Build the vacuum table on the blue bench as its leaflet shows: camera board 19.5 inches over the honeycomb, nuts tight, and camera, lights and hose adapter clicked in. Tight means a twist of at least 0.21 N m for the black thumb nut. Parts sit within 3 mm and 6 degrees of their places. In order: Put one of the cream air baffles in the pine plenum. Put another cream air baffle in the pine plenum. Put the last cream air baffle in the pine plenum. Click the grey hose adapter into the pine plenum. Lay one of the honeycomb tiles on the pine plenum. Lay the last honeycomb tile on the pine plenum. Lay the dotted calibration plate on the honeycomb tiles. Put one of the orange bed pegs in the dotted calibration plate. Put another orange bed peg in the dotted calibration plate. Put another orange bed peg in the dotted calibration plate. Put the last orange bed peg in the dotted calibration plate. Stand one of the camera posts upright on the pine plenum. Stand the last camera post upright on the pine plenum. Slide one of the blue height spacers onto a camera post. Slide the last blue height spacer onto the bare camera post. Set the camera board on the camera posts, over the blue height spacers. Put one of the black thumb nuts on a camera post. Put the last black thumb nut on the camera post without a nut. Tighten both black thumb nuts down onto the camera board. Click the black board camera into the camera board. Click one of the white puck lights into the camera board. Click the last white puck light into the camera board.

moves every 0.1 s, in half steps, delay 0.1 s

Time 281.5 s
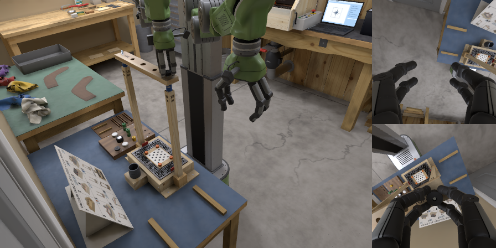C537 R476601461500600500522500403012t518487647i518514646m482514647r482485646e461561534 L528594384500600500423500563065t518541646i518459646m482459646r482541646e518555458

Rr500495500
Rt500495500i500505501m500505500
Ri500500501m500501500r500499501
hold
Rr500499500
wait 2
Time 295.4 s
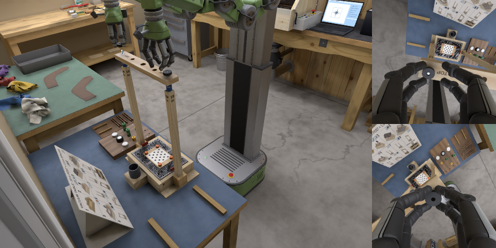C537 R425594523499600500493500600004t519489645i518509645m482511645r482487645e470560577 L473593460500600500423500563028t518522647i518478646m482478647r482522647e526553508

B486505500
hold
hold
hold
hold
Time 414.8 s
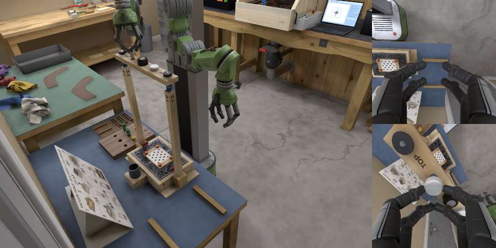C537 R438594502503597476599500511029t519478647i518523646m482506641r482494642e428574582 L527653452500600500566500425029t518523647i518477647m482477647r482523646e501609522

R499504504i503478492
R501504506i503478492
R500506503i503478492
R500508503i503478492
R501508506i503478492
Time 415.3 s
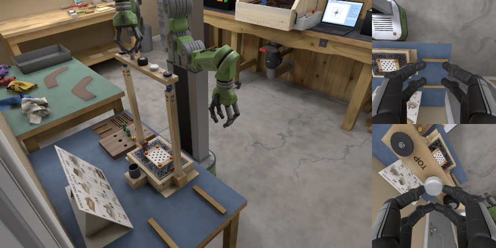C537 R437596502503597476599500511029t519478647i518523646m482506641r482494642e428576583 L527653452500600500566500425029t518523647i518477647m482477647r482523646e501609522

R501506506i503478492
Ri503478492
Ri503478492
R500498503i503478492
Ri503478492
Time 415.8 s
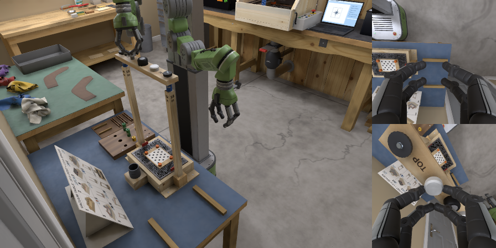C537 R437597502503597476599500511029t519478647i518523646m482506641r482494642e428577583 L527653452500600500566500425029t518523647i518477647m482477647r482523646e501609522

R500506503i503478492
R502514504i503478492
R502520504i503477491r500506497
R500524503t499520493i503472489m500490495r500510495
R500522500t499523490i503467485m500486492r500515492
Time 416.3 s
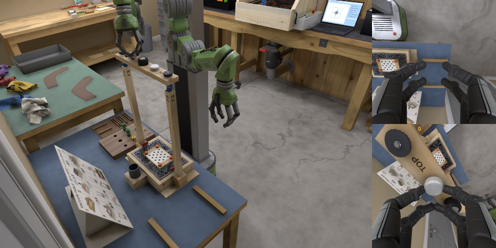C537 R438599502503597476599500511029t519478646i518523646m482506641r482494642e428579583 L527653452500600500566500425029t518523647i518477647m482477647r482523646e501609522

R500526500t500527488i503463482m500481489r500519489
Rt501530486i503460479m500478486r500522486
R500524500t501533483i500456475m500474482r500526482
Rt501535482i500454473m500472481r500528481
Ri500453472m500472480r500528480
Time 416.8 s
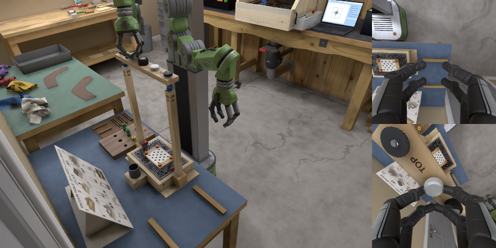C537 R438600502503597475599500510028t518479646i518522645m482505641r482495641e428580583 L527652453500600500566500425029t518523647i518477647m482477647r482523646e501609522

R499522502t501535481i500452471m500471479r500529479
Rm500472480
hold
R499516502
R500508503t500535481i500451470m500471479r500530478
R499502504
R499496504
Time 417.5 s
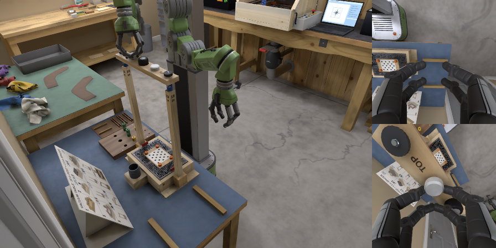C537 R438600502503597476599500511027t518479645i518522645m482505640r482495641e428579583 L527653452500600500566500425029t518523647i518477647m482477647r482523646e501609522

R499494504
Rt500534482i500452470m500472480r500529480
Rt500529487i500459478m500478487r500522487
Rt500523491i500466485m500486493r500514493
Rt500516495i500475491m500494498r500506498
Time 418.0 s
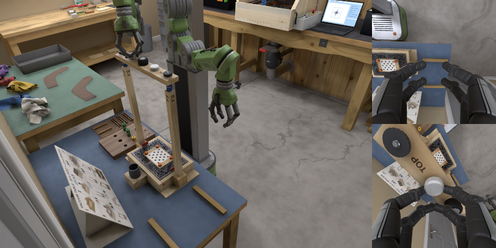C537 R438600502503597476599500511028t518479646i518522646m482505641r482495641e428579583 L527653452500600500566500425029t518523647i518477647m482477647r482523646e501609522

R501492506r500506497
R499482504i500476491m500494497r500506497
R500482503r500507496
Rt501521492i500472489m500490495r500511495
R501498506t501517494i500477492m500494497r500506497
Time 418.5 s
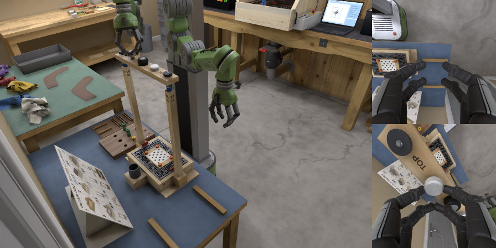C537 R438597502503597476599500511029t518478647i518523646m482506642r482494642e428577583 L527653452500600500566500425029t518523647i518477647m482477647r482523646e501609522

Rt500515494i500479492m500496498r500504498
Rt500515495i500479493m500497499
Rr500503499
hold
R499500502
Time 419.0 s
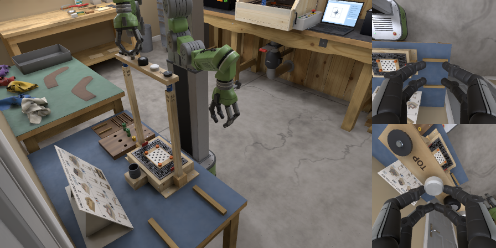C537 R438597502503597476599500511029t518478647i518523646m482506642r482493642e428577583 L527653452500600500566500425029t518523647i518477647m482477647r482523646e501609522

hold
Rt500514495i500480493m500497498r500503498
hold
R501498506
Rt500515495
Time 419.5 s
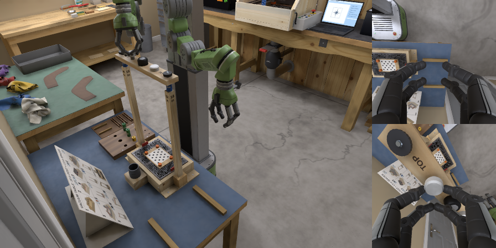C537 R437597502503597476599500511029t518478647i518523646m482506642r482493642e428577583 L527653452500600500566500425029t518523647i518477647m482477647r482523646e501609522

R499502504
R499514504
R500522503
R500524503t500518494i500475491m500493497r500508497
R502524501t500521491i500471488m500489494r500512494
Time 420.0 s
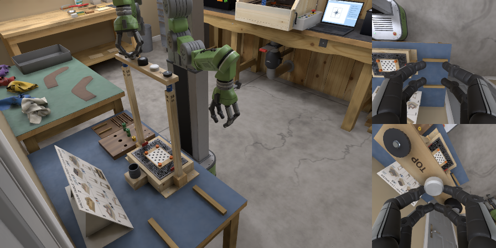C537 R438600502503597476599500510029t518478647i518523646m482506641r482493642e428579583 L527653452500600500566500425029t518523647i518477647m482477647r482523646e501609522

R500528500t500524490i500467485m500485492r500515492
R500530500502498501500t500526489i500464483m500482490r500518490
Rt500529486i500459479m500477486r500523486
Rt500532484i500456476m500475483r500526483
hold
